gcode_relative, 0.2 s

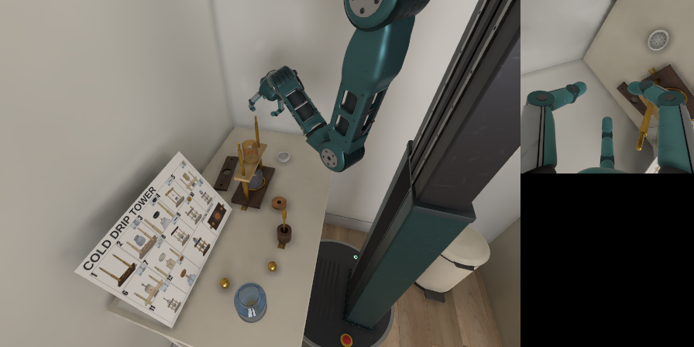R 413 -279 1005, 45 -30 -84, -19 89 -42, 72, tips 0 -44 153, 39 22 153, -38 22 152. Base. Camera 94 513 1474, 30 -65 -70, -93 -36 -7

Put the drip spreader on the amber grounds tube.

G91 G1 X-10.7 Y-23.3 Z-38.5 A1.0 B3.9 C-0.4 S72.1
